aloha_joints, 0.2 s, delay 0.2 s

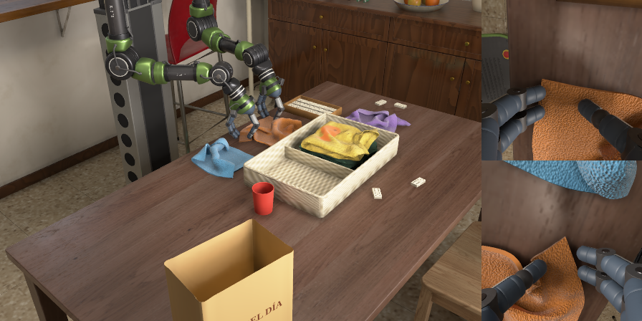R joints -26 -9 99 -7 -52 -168, 435 -56 21, -1 0 -100, -96 -29 1, 31, tips 0 -24 145, 12 24 146, -12 24 147. L joints -17 -12 102 -7 -51 -168, 439 123 22, -1 0 -100, 99 -14 -1, 34, tips 0 26 145, 12 -25 147, -12 -25 147. Torso joints 665. Base. Camera 1375 -1364 864, -51 70 -51, 82 57 -4
[-0.296, -0.203, 1.779, -0.129, -0.897, -2.937, 0.27, 0.000, 0.026, 0.145, 0.012, -0.025, 0.147, -0.012, -0.025, 0.147, -0.462, -0.152, 1.730, -0.129, -0.899, -2.931, 0.25, 0.000, -0.024, 0.145, 0.012, 0.024, 0.146, -0.012, 0.024, 0.147, 0.665, 0.000, 0.000, 0.000]

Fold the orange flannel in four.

[-0.297, -0.200, 1.759, -0.132, -0.881, -2.933, 0.27, 0.000, 0.026, 0.146, 0.012, -0.025, 0.147, -0.012, -0.025, 0.147, -0.461, -0.149, 1.711, -0.130, -0.884, -2.929, 0.26, 0.000, -0.025, 0.146, 0.012, 0.024, 0.146, -0.012, 0.024, 0.147, 0.665, 0.000, 0.000, 0.000]
